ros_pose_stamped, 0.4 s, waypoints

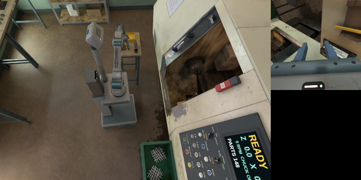R 230 525 99, 36 -61 -71, -1 76 -65, 46. Base. Camera 128 -704 1545, 7 41 -91, 99 -13 1
pose: {position: {x: 0.2300, y: 0.5254, z: 0.0987}, orientation: {x: -0.068, y: 0.922, z: -0.341, w: 0.171}}
gripper: {position: 0.0464}
base: {forward: 0.0000, left: 0.0000, turn_left: 0.000}

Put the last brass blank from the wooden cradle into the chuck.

pose: {position: {x: 0.2189, y: 0.5470, z: 0.0903}, orientation: {x: 0.217, y: 0.945, z: -0.214, w: 0.121}}
